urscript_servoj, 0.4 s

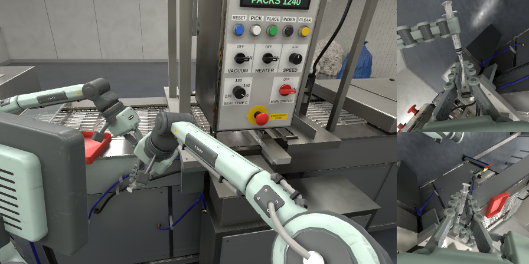R joints -30 145 64 113 -28 57 -130, 400 31 1035, 3 54 -84, -19 83 52, 11. L joints -46 130 81 110 -52 69 -112, 476 57 1049, 22 -52 -82, -4 84 -54, 5. Torso joints 238. Camera 58 -368 1446, 75 47 -46, 55 -83 4
servoj([-0.5244, 2.5280, 1.1179, 1.9700, -0.4882, 0.9866, -2.2771]) # right
rq_move(230) # right
servoj([-0.8114, 2.2769, 1.4197, 1.9211, -0.9136, 1.2006, -1.9472]) # left
rq_move(243) # left
set_torso([0.238])

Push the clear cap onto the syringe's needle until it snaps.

servoj([-0.5242, 2.5297, 1.1126, 1.9636, -0.4976, 0.9771, -2.2744]) # right
rq_move(255) # right
servoj([-0.8204, 2.2884, 1.4193, 1.8985, -0.8942, 1.2119, -1.9687]) # left
rq_move(255) # left
